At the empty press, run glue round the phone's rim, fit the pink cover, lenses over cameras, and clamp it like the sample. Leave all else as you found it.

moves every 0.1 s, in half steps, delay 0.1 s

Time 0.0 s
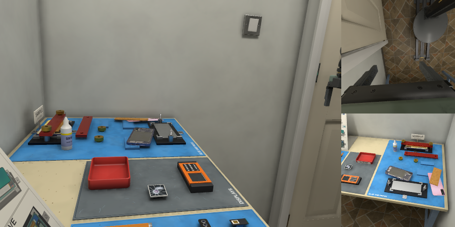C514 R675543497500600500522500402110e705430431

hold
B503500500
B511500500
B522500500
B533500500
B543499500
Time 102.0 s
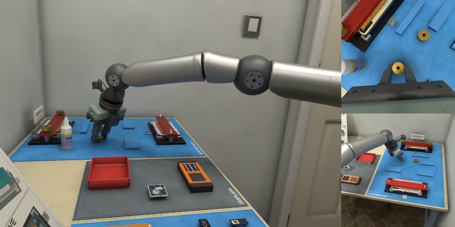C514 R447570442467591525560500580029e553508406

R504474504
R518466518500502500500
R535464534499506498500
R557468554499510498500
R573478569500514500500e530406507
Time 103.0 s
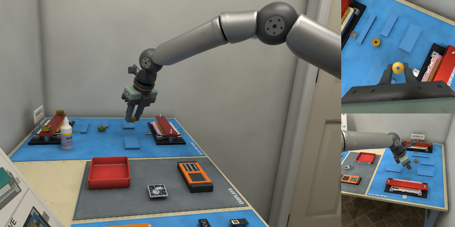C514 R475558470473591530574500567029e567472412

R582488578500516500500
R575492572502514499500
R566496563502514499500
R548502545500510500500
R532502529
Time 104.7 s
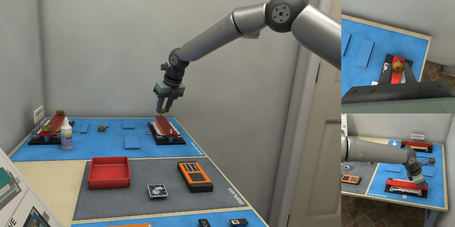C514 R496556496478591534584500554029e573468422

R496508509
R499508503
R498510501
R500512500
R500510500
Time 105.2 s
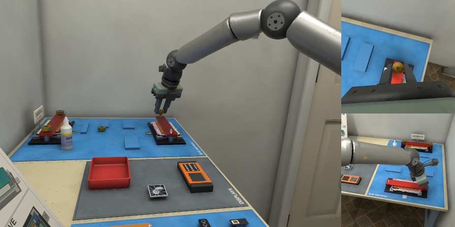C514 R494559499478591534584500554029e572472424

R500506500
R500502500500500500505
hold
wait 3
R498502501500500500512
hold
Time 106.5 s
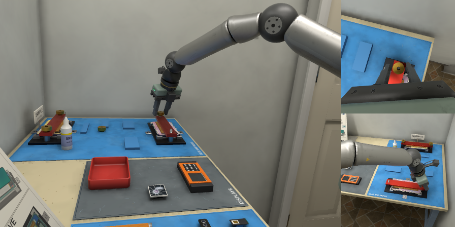C514 R494560498483595526585501552041e571477429

R500504500470508484500
R499502498474508488500
R501502497477506489485
R504502498486504494500
hold
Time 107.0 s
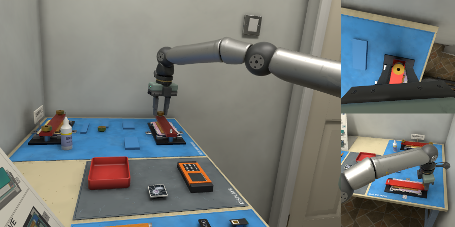C514 R495561498495600504589503546029e570500441

hold
hold
R499500498500498500496
hold
hold
R499500498496548502500
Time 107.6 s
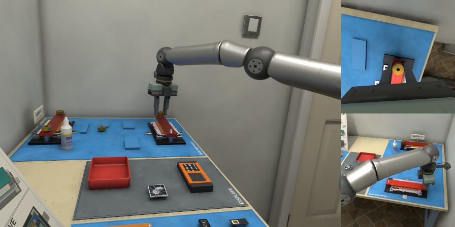C514 R495561498495600504588503547029e570501441

R499500498495596503500
R499500498494610505500
R498500496494612505500
R496500497494612505500
R496500497496612504500
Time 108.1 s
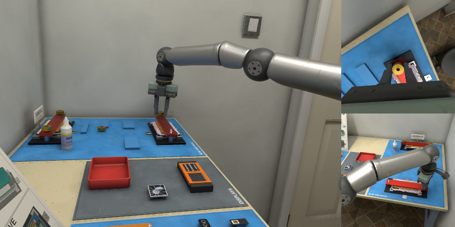C514 R495561498496600503591505460029e569503441

R497500499496614504500
R497500499496612506500
R496500500496612506500
R496500500494612505500
R496500500494612505500
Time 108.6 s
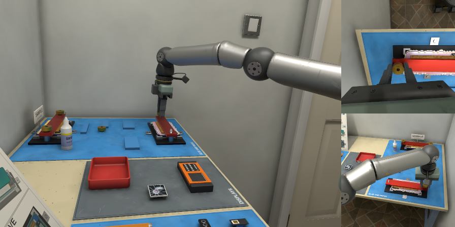C514 R495561498496600503508504400029e569503441

R496500500496612506500
R496498500496612506500
R496498500496612504500
R496498502494612505500
R496500502495612507500
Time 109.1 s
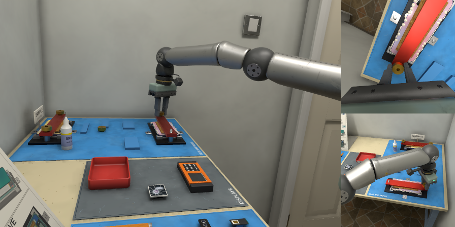C514 R495561498496600504416499446029e568503440

R496500502495612507500
R498500501495612507500
R498500501495612507500
R498500501496612504500
R498500501496612504500
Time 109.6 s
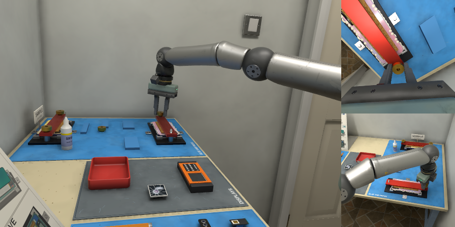C514 R495561498495600504408494539029e568502439

R498500501496612504500
R498500501494610505500
R498500501494612505500
R500500500496612504500
R500500500497596504511
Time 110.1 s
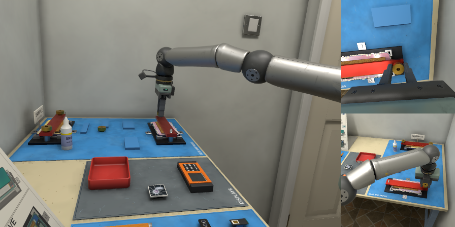C514 R495561498495600503502497600029e568503439

R500500500500516500500
R500500500504428498500
R501500502504392496500
R500498500506386495500
R501502502507386496500
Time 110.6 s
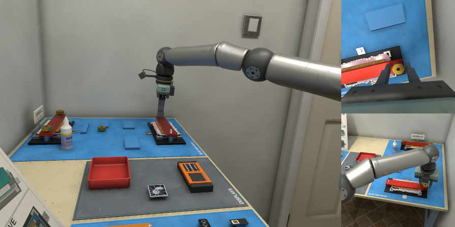C514 R495561498495600504472495596040e568503439

R499498498505384497500
R499500498504384496500e498510501
R501502502506386495500
R499500498506386495500
R500498500504386496500
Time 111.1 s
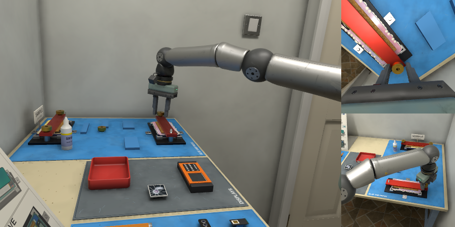C514 R494561498495600504404494528040e568502438

R501502502504386496500
R500498500505384497500
R500500500507384496500
R500500500506386495500
R499500498506386495500
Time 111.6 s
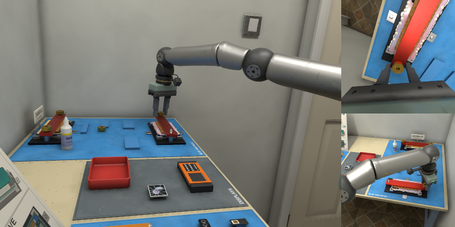C514 R494561498495600504441500419040e568503440

R501502502504386496500
R501498497504386496500
R501502502507386496500
R500498500507384496500
R499500498506386495500
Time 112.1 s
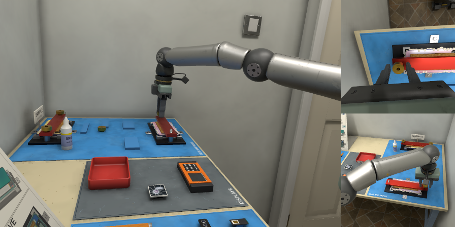C514 R495561498495600504546506411040e569501440

R498502501504386496500
R500500500504384496500
R503500501505386497500
R500500500505386497500
R500500500507386496500
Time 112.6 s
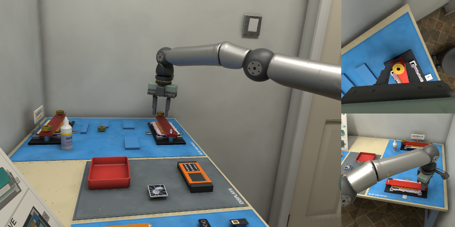C514 R495561498495600503599505490040e570501441

R498502501506394495486
R500496500504434498500
R500502500500478500500
hold
hold
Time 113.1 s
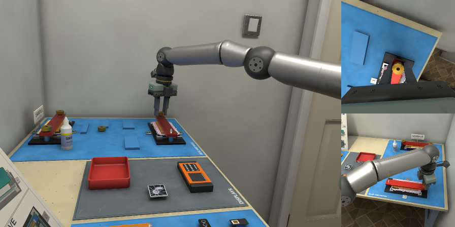C514 R495561498495600504580502560029e570501442

R498500501500500500495
hold
hold
R497502499499550503500
R497502499496600504500
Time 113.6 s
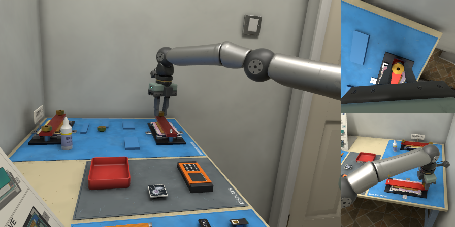C514 R495561498495600504583502556029e570502441

R497502499494614505500
R497500499494614505500
R497500499495616507500
R497500499495616507500
R497500499494614505500
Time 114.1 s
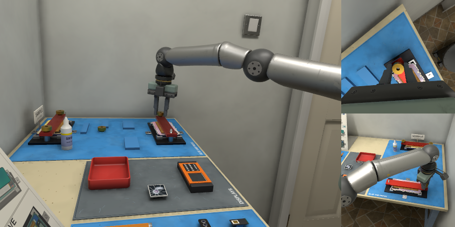C514 R495561498496600504587506451030e569502441

R497500499494614505500
R497500499496614506500
R497500499496614504500
R497500499494614505500
R498500501494614505500
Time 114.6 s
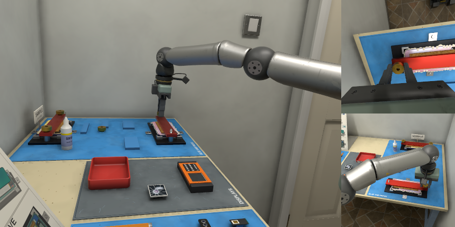C514 R495561498496600504507504400030e569502440

R497500499494616505500
R497500499494614505500
R497500499494614505500
R498500501494614505500e495506491
R498502501495614507500
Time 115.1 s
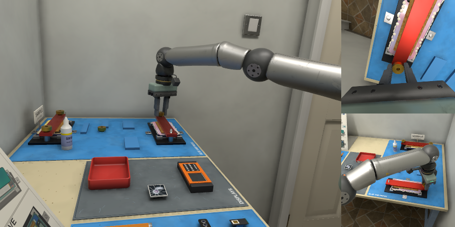C514 R495561498496600504414498449029e568503440

R498500501494614505500
R498500501494614505500
R498500501495616507500
R498500501496616506500
R498500501496614504500
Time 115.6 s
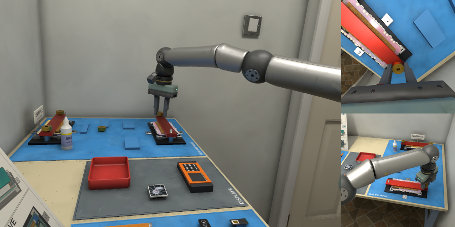C514 R495561498495600503416494554030e567503439

R498500501494614505500
R498500501494614505500
R498500501496614504500
R498500501496598504511
R498500501500518500500
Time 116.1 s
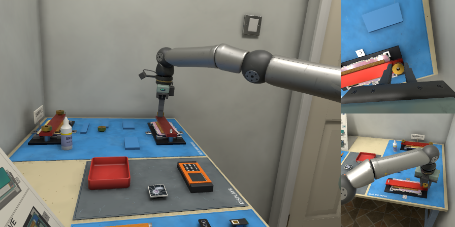C514 R495561498495600503510497599029e567503438

R500500500504430498500
R501502502505392497500
R500500500506386495500
R501500502506386495500
R500500500504384496500
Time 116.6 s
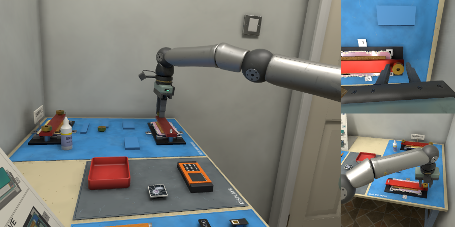C514 R494561498495600504450494586041e567503439

R499500498504384496500
R501502502504386496500
R502498499505386497500
R502500499505386497500
R499498498507386496500
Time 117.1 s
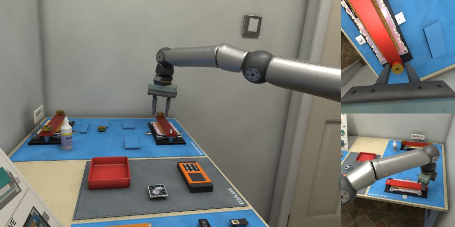C514 R495561498495600503400495493041e568502439

R500502500506386495500
R500500500506386495500
R501500502506386495500
R500500500504386496500
R500502500504384496500
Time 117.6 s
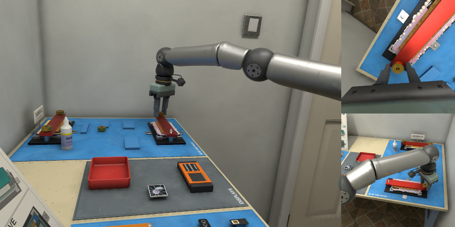C514 R494561498495600504461502408041e569503441

R500500500507384496500
R500498500507386496500
R500500500504386496500
R500502500504386496500
R502500499507386496500
